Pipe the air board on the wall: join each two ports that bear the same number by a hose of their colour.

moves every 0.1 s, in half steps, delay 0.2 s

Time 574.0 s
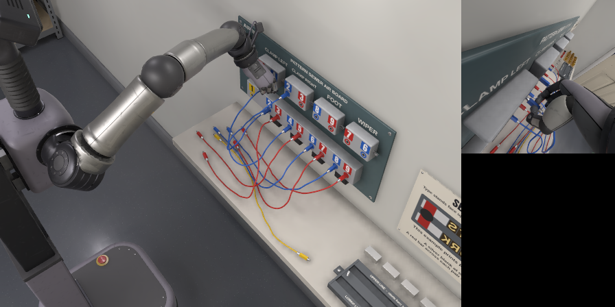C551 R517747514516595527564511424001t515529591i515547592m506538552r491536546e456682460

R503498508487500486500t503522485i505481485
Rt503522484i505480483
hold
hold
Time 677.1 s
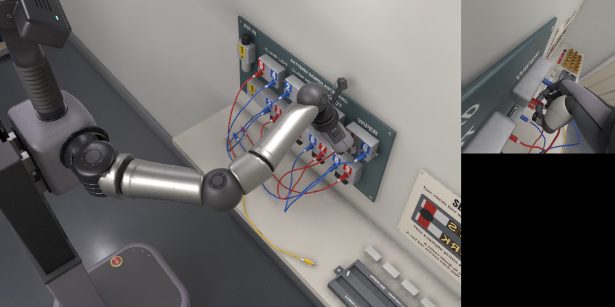C551 R562746461514586549557533425000t509536589i514553593m506538552r491537546e489715406

R505496517495498493500
R505498519487498486500
R504498522478496479500
R504498522473496474500
R504498522469496473500
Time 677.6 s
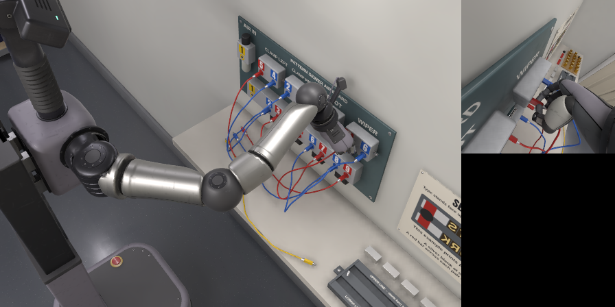C551 R562746461517587546558529424000t509536588i514553594m506538552r491537546e489715406

R504500522468496471500
R506500521471496475500
R506500521476496478500
R506498521483496487500t510522481i509466470
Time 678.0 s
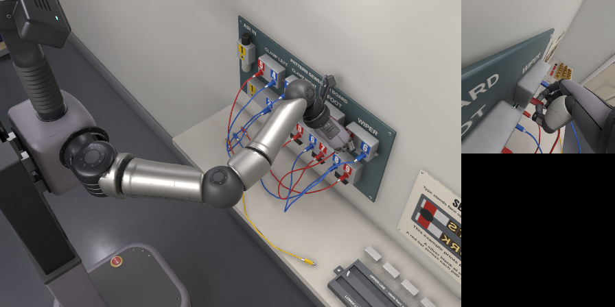C551 R562746461529591531560508421000t509537588i514553594m506538552r491537546e489714408

hold
hold
R507498519
hold
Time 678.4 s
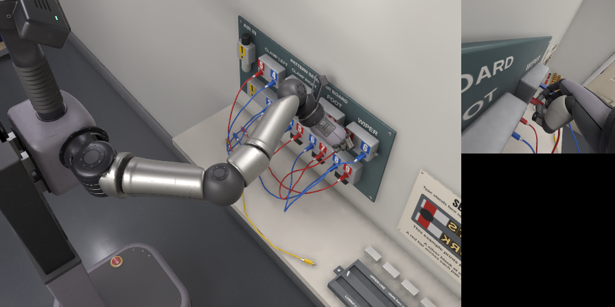C551 R562746461537591520560493420000t509537588i514553594m506538552r491537546e489714409

hold
R504498511
R501498504t508518487i507471480e498508488
R498498502t503507496i502488495
R498498502500496498500t500499500i500501500
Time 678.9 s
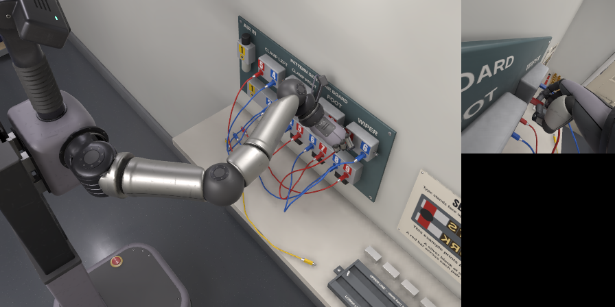C551 R562746461537591520560493420000t510537588i514553594m506538552r491537546e489714409

R497500505t500499499i500503499
R497498505t500501499i500501500
R494494499t500499500i500501500
R489486494t500492500i500505499m500500501r500500501
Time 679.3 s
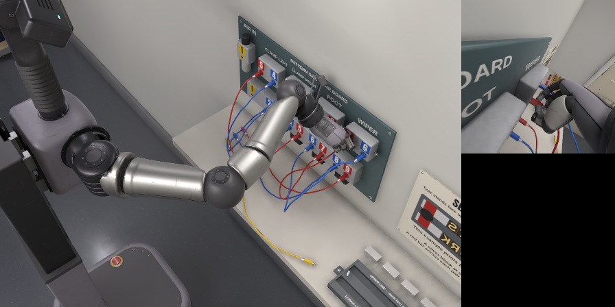C551 R562746461538590521561493421000t510535588i514555594m506538552r491537546e489715407

R473474484500498500500t502490501m500499505r500499504
R455464477500496500500t503491502i500502498r500499505
R436456481502488500500t503494502i500497499m500500505
R421456490502480502500t502497501i500496499m500500505r500499504
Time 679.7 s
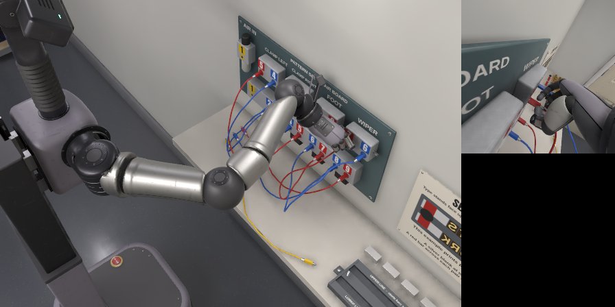C551 R560745460538590521562492422006t510530588i514559593m506537554r491536547e488715405

R417460511502470502500t502498501m500500505r500499504
R418468529502462502500r500499503
R421476546503456504500i500499500r500499502
R424480554505454503500
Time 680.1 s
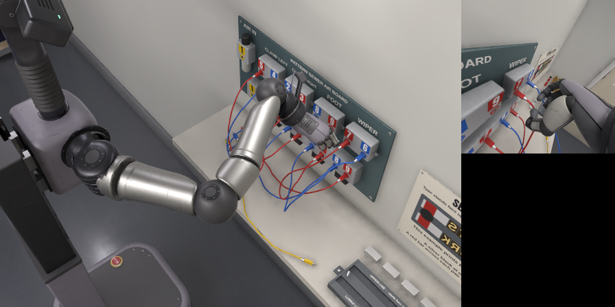C551 R549738458535590526569493428010t513524590i514556592m506537561r491535553e485713396

R425484560505454503500
R426488562504454501500
R426490566502454502500
R427492568503454504500e503502504
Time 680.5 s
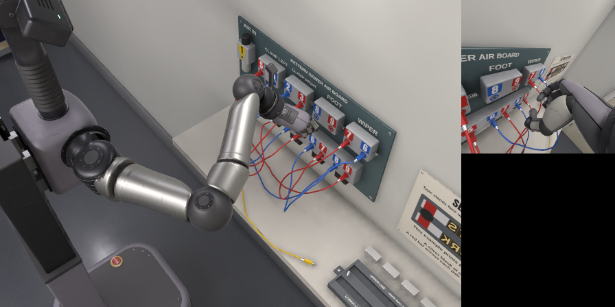C551 R536734467526590536586496449010t514523591i514555592m506537562r491534555e483713392

R429494569505454503500
R429498569505454503500
R431500571505454503500
R431504571504454501500
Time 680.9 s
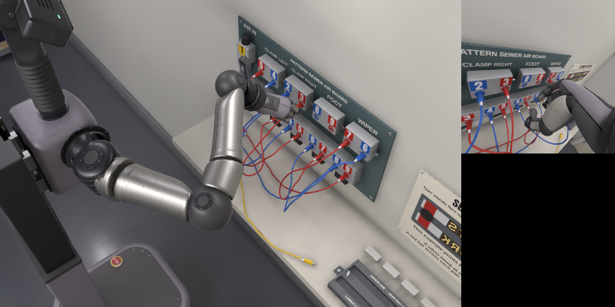C551 R523733478514589543596498473010t514523591i514555592m506537562r491534555e483713392

R434506573504454501500
R434510573504454501500
R434512573505454503500
R434516573505452503500e513508530
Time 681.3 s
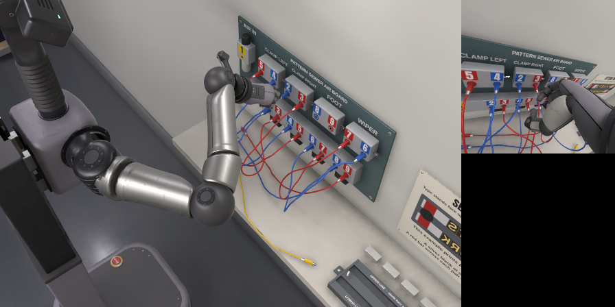C551 R511733490501588547600499500010t514523591i514555592m506537562r491534555e484712395

R436520574505452503500e514508536
R438524574504452501500e515512540
R440530574504454501500e516512542
R440536572504454501500e514514546
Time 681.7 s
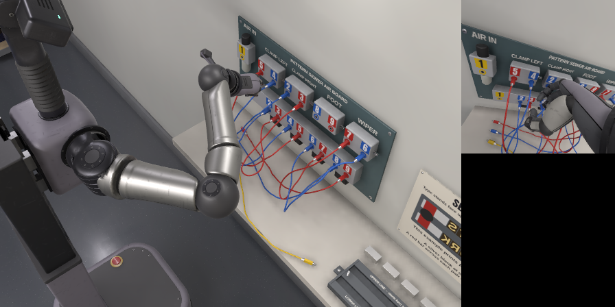C551 R498737504484587547595500531010t514523591i514555592m506537562r491534555e487713402

R441542569505456503500e514518544
R444550565505458503500
R448564562502466502500
R451578557502476500500
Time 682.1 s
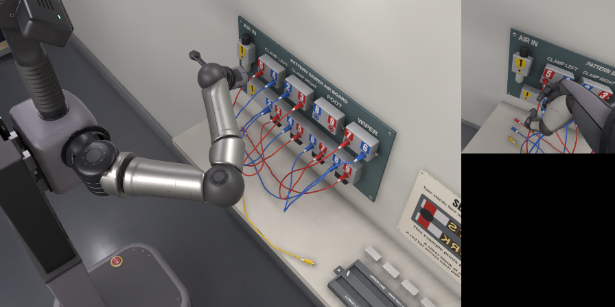C551 R489742515473586544585500553010t514523591i514555592m506537562r491534555e489715408

R458594550502486500500
R468608540e503552542
R486618525e501560526
R502622512e497562517
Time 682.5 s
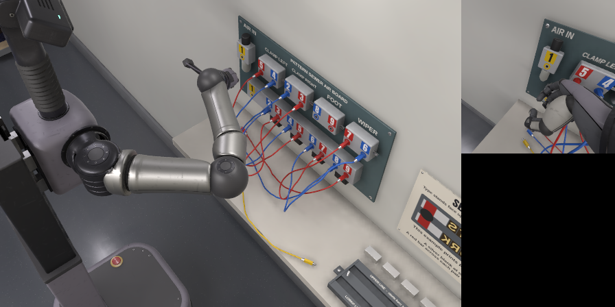C551 R481755525465585540575500566010t514523591i514555592m506537562r491534555e491719417

R522622500e495554505
R539618493e493548497
R552614485e493542493
R561610479e492538491
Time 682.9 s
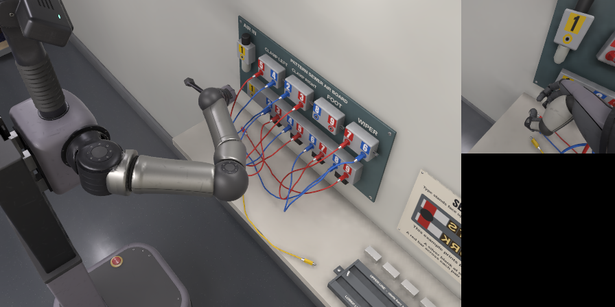C551 R481775528465585540574500567010t514523591i514555592m506537562r491534555e491729421

R564602470e492534491
R561592467
R549572469
R534550476
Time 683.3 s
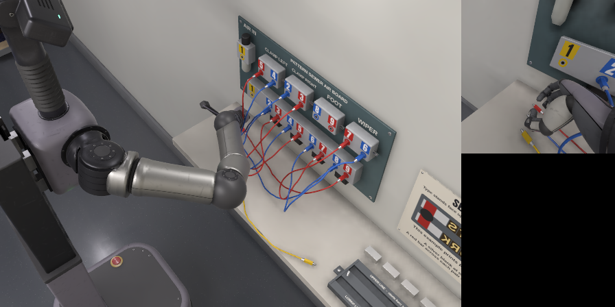C551 R491794525464585540574500567010t514523591i514555592m506537562r491534555e490736419

R518526487
hold
hold
hold
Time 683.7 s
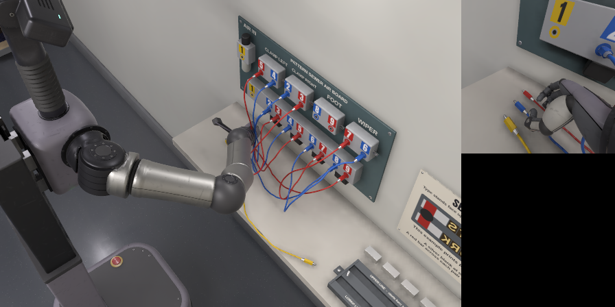C551 R498805520465585540574500567010t514523591i514555592m506537562r491534555e489738418

hold
R488508512500502500500
R478520522500504500500
R473530529498504500500
R475534529498504500500
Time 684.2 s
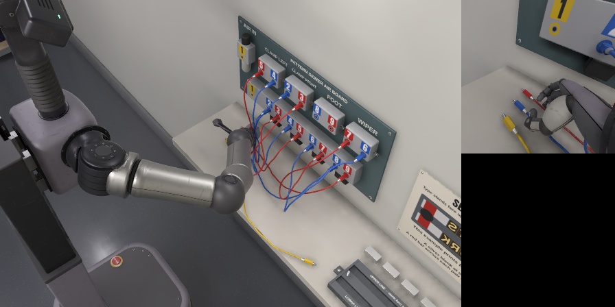C551 R497806521465585540575500566010t514523591i514555592m506537562r491534555e489740420

R483532519
R490528510
R494516503
R496512501
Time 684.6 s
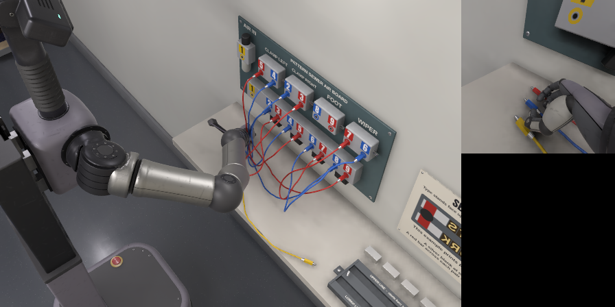C551 R494811525466585540576501565010t514523591i514555592m506537562r491534555e488744423

hold
Rt500504500i501496500
Ri501495500
Rt500504500
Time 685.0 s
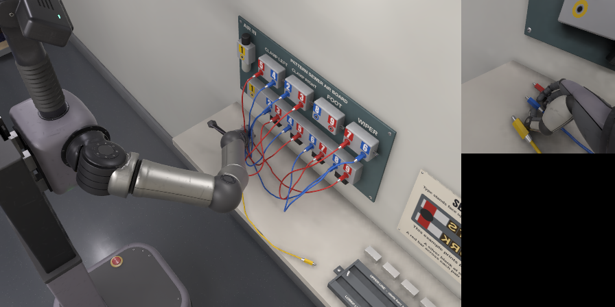C551 R494813525466585540576501565009t515524591i515555591m506537562r491534555e487745424

Rt500503500i500495500
Ri500495500
Rt500501498i501497498
Rt501510494i503490493m500500498r500500498
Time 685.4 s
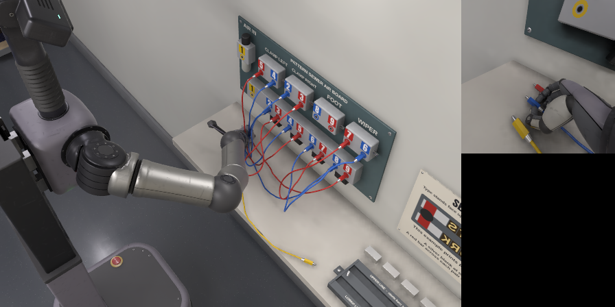C551 R494813525466585540576501565003t515527591i515550592m506537562r491534555e487745424

Rt502518488i504484487m500500497
Rt501515492i501486491r500500497
Rt502510496i498491496m500500497
R498498500i500490496m500500497r500500498
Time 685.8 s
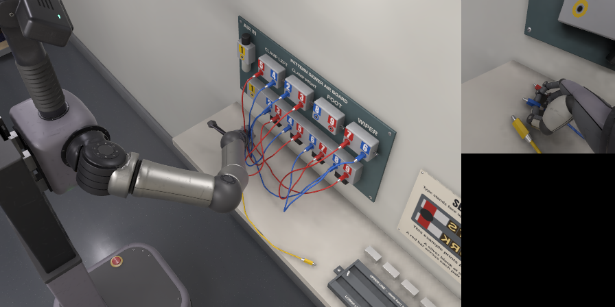C551 R494813525466585540576501565001t514529589i518547590m506537560r491534553e487745424

R498488498t503512493i502488493r500500498
R496474499t503515492i501486491m500500497r500500498e502494487
R489460494t502511494i500489493r500500498
R482456489t502509496i502491495m500500498r500501498
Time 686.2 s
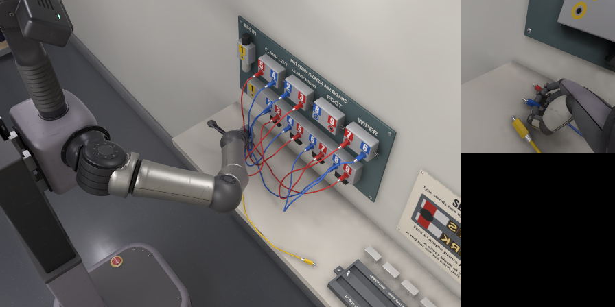C551 R493811525466585540576501565000t514529590i516547591m506537557r491534550e487745423

R484466491m500500498r500501498
Rm500500498r500501498
R496494499
R496498501500500500500
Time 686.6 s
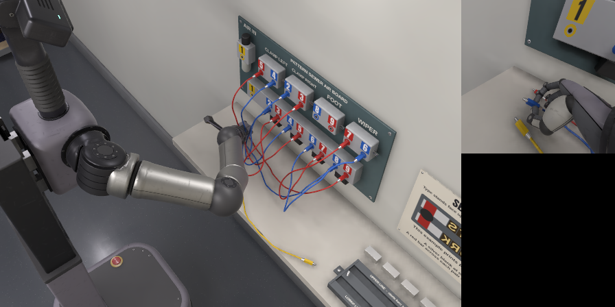C551 R491806523466585540576500565000t514529590i520546591m506537554r491535548e488743420

Rt502510495m500501499r500501499
R498498500
R500506502
R505518505
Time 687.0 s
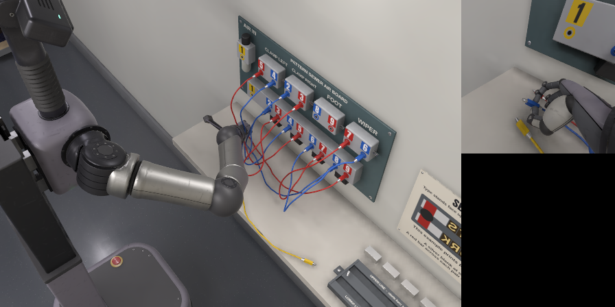C551 R491805523466585540576500564001t514529590i520546591m506537553r491536547e488743420

R508530509
R510534512
R510530510t502505498i498495497
Rt501500500i500499500
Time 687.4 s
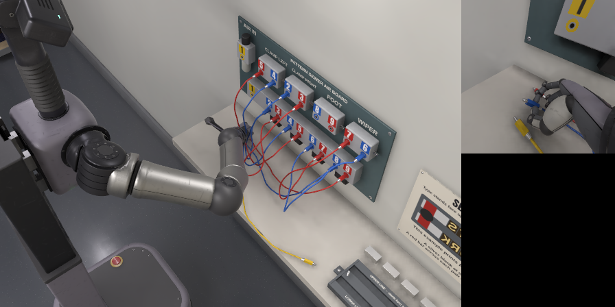C551 R492809524466585540576500565001t514529590i520546591m506538553r491536547e488744421

Rt500498500i501501500
Rt500497500i501503500
R498500500t499496500i501504500
Rt500494500i500509500m500499503r500499503
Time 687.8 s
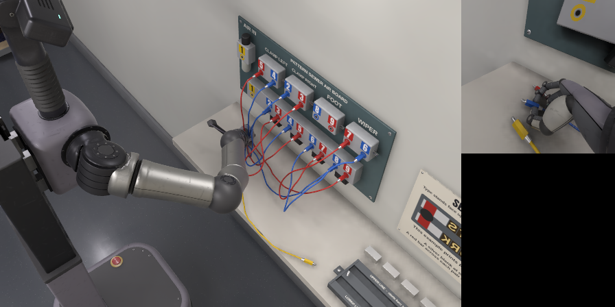C551 R494812525466585540576500565002t514527590i520547591m506538553r491536547e487745423

Rt500496500i497508500m500499506r500498505
Ri496506500m500499507r500498506
Ri495503500m500500506r500499505
Ri497501500r500500504
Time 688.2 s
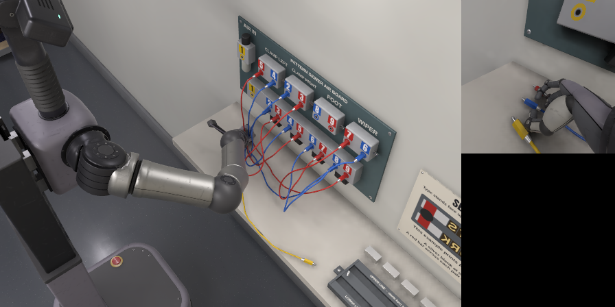C551 R494812525466585540576500564012t514522590i518556591m506537558r491534551e487745423

R500490498m499500503
R505476495i499500500
R513464483
R523458472
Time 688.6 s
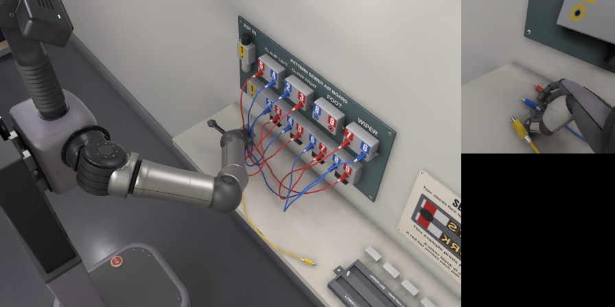C551 R494812525466585540576500564012t514522590i515557591m505537562r491534555e487745423

R525466467
R517478479
hold
hold
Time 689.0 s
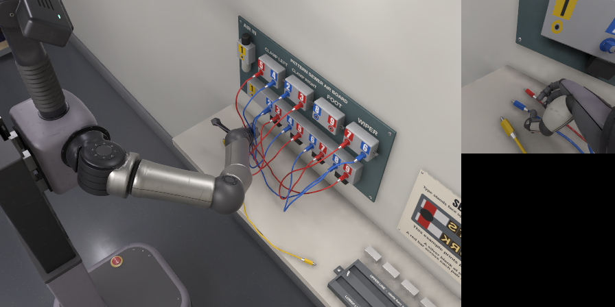C551 R498806520466585540577500564012t514522590i515557591m505536562r491534555e489740419

hold
R488508512500488500500t501501500e500502514
R478518524500476500500t501506498i501495498m500500499e504492536
R470528536500468500500t501502500i500498500m501500500
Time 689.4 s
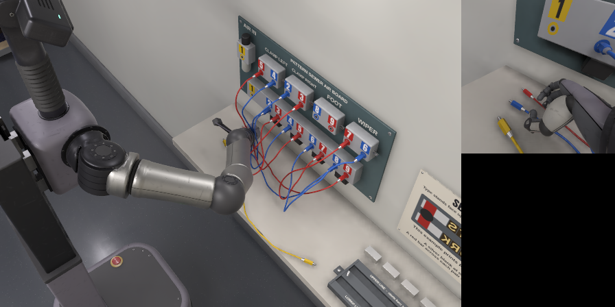C551 R498805520466585540576500565012t514522590i515557591m505536562r491534555e489739418

R470532538500468500500t501508497i501492497m500500499r500500499
R482530525500476500500t500498501i500501501m500500501r500500501
R492528512t500498501
R498518502i499504502r500500501
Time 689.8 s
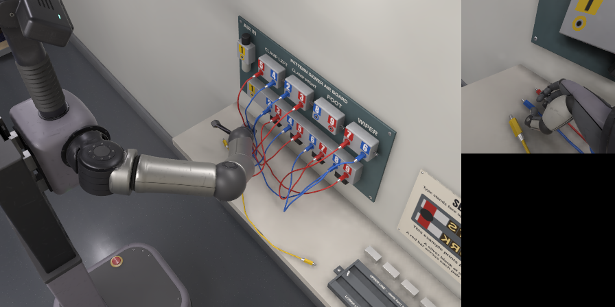C551 R493810525459585534564501577004t515527589i515552590m505536562r491534555e490736426

hold
hold
Rt500504500i500496500
R498502500500500500500t500505500i501495500
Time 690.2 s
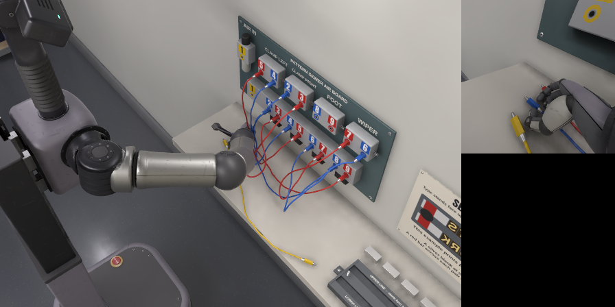C551 R493813526458585532561500579009t515524590i514555592m505536563r491534556e490734432

Ri501495500
Ri501495500
Rt500499500i500497500
Rt500505496i501492495m500500499r500500499
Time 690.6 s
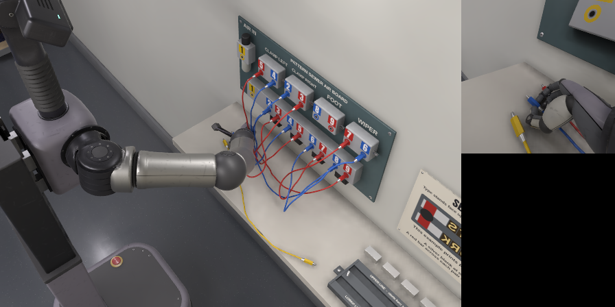C551 R493813526458585533561500579003t515528591i515551592m505536562r491534556e490734432

Rt501509495i502490494m500500498r500500497
Ri502491495m500500497
R496498501
R494488499t501509496i501491495m500500498r500500498
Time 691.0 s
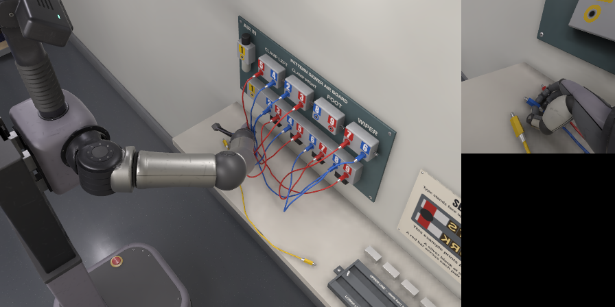C551 R493813526458585533561499579001t515529589i516548591m505536561r491534554e490734432

R491474497t501510496i501490495m500500498r500500498
R486460492t501511495i501489494r500500498
R481456487
R484466489t502513494i501488493m500501498r500501499
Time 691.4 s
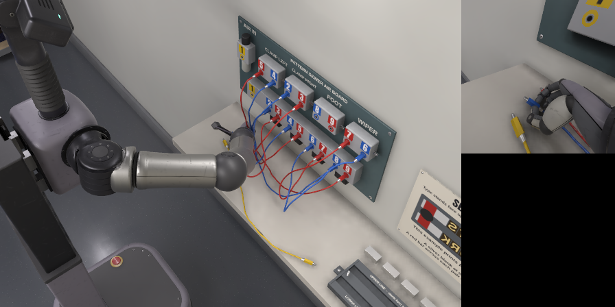C551 R493811526458585532561500579000t514529590i516547591m505536558r491534552e490733431

hold
Rt503514492i500487492r500501499
Rt503514492m500500498r500500498
Ri502486490r500501498
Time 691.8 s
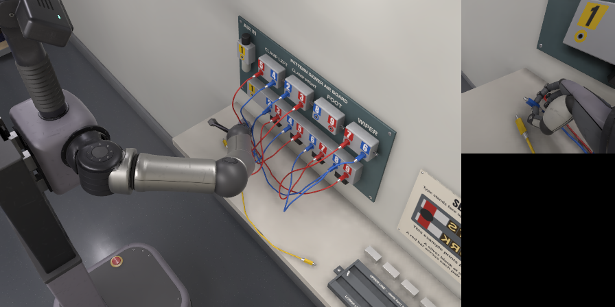C551 R491806524458585533561500579000t513529590i517547592m505537556r491535551e491732426

R496498501t503515491i503485489m500500498r500501498
Rm500501498
hold
hold
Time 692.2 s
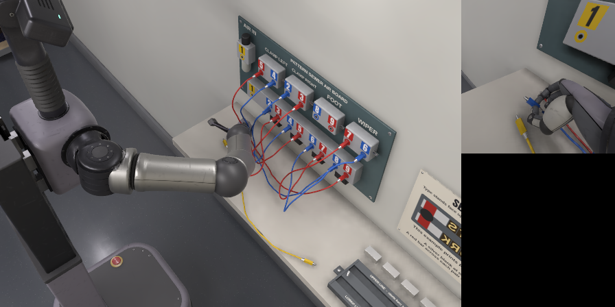C551 R491806524458585533561500579000t514529590i516547592m505537554r491536548e491732426

R496498499
R486498492500502500500
R475498482498504500500
R453496466496510503500t502515491i504484488r500500499
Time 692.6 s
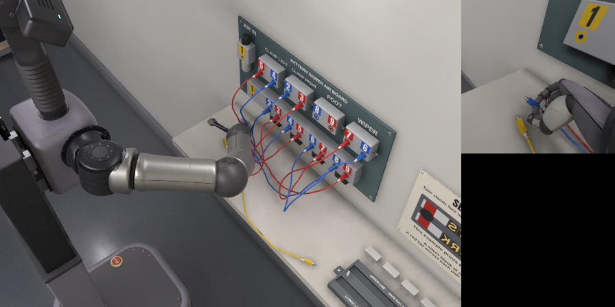C551 R490806524458585533561500579000t514530590i516547592m505538553r491536548e491732426

R436494448497518505500
R427494434495528507500e474554409
R428492423495536507500
R434492414493540507500t502517490i504482486
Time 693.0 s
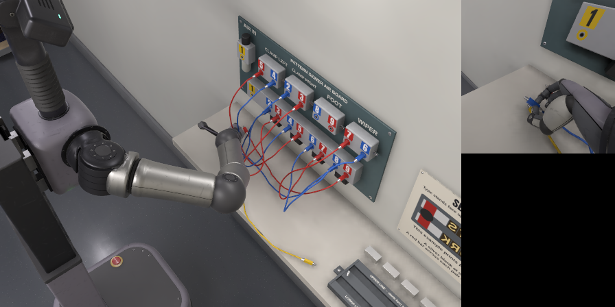C551 R482805518458584534566503575000t514530590i515547592m505538553r491536547e489737418

R443492408495542507500t503519488i505480484
R456492402494542509500t503521487i505479482
R472494397494542509500
R491494394494542509500i505479481
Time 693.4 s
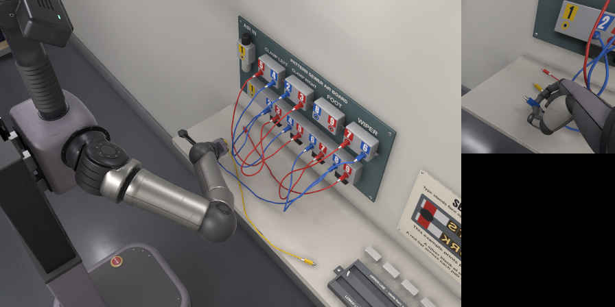C551 R471804501464584541583509554000t514530590i516547592m505538553r491536547e483743399

R507496391494542509500
R524494392494542509500
R536494392492544512500
R549494396492544512500
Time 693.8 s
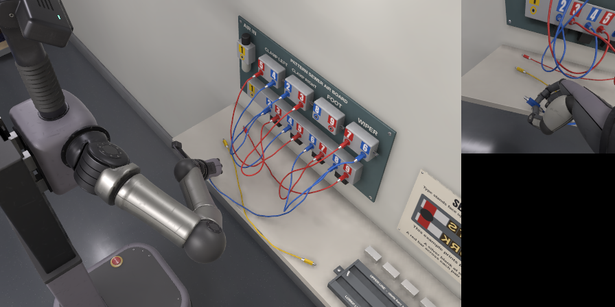C551 R471803485470584546593515535000t513530590i516547592m505538553r491536547e478739389

R557494399492544512500
R564492401492544510500
R567490405492544510500
R567484409492544510500
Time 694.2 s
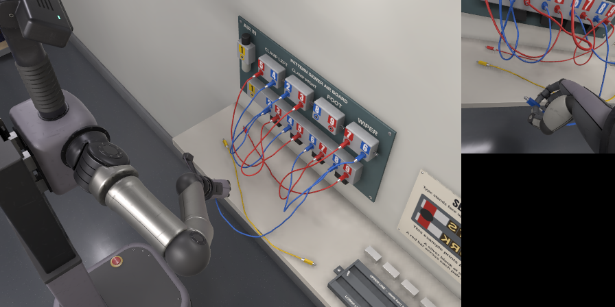C551 R480802467476584549597522509000t513530590i516547592m505538553r491536547e471729377

R568476415494544509500
R566458427494544509500t501517490i504481484m500500499e463450476
R561440441494544509500t500512494i503484488m500500498r500501499
R554420460492544510500t500509496i503487490
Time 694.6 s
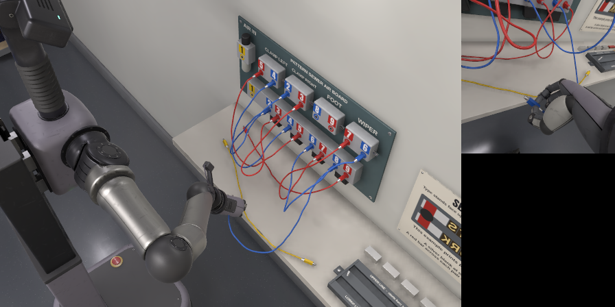C551 R491799451485585551595527483000t513530590i516547592m505538553r491536547e463721369

R547406478492544510500t501512494i503485488
R542396497492544510500t502514492i504483486m500500501
R539394511492542510500t502517490i504481484r500499500
R539396526492542510500t503519489i505480482
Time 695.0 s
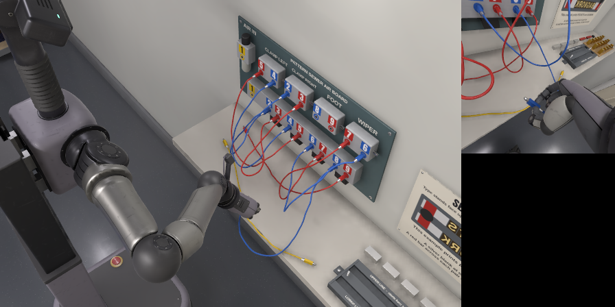C551 R502784444494587550583532455000t512529590i515547592m505538551r491537546e459714366

R541398535494542509500t503521487i505478480
R544404545494540509500
R547412551495536509500
R553420560495526507500e578536586
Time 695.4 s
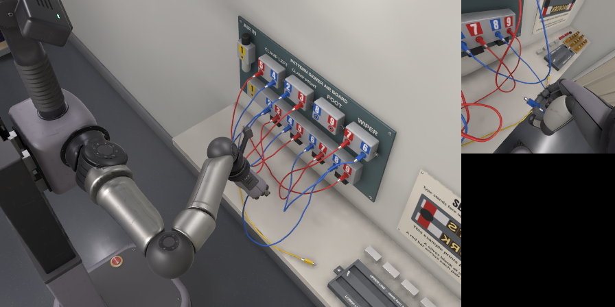C551 R508769448500588547570534437000t512530590i516547592m505538552r491536546e464717370

R560426567496516503500e573528591
R568436575498508500500e568514600
R575444580e560496601
R579458581
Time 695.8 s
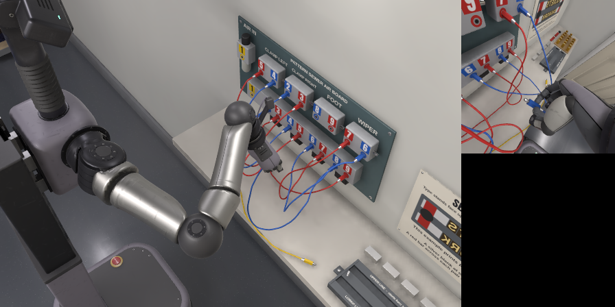C551 R518755457504589545558535426000t510530590i516547592m505538552r491536546e478723383

R576468576
R562478562
R544486545
R523494524
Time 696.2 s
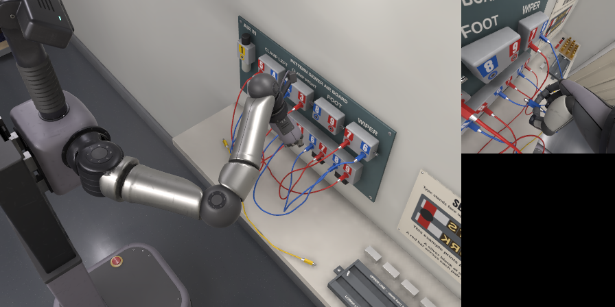C551 R532748471504589545557535426000t510530590i516547592m505538552r491536546e487723400

Rt504519489i504480482
R500498502t504514493i504483486m500500499r500501500
Rt503510495i503486489r500501499
Rt502508497i502488491
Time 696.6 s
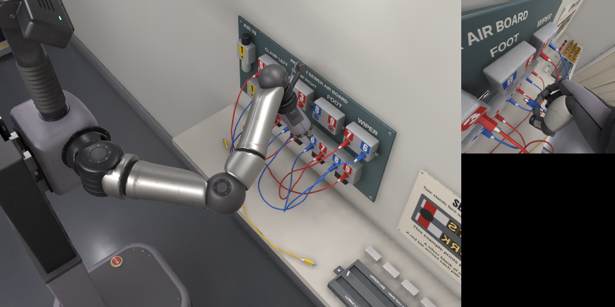C551 R536747475504589545558534426000t510530590i516547592m505538552r491536546e489722408

Rr500500501
Rt502509496m500500501
hold
hold
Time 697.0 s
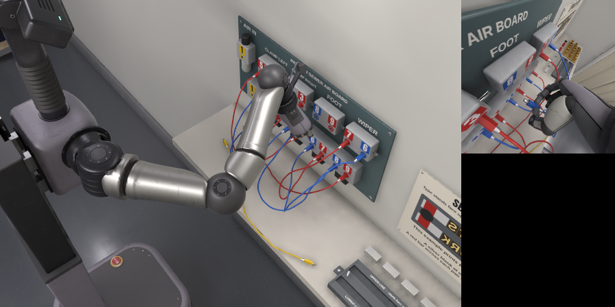C551 R536747475505589545558534426001t510529591i516546591m505538552r491537546e489722408

hold
hold
hold
hold
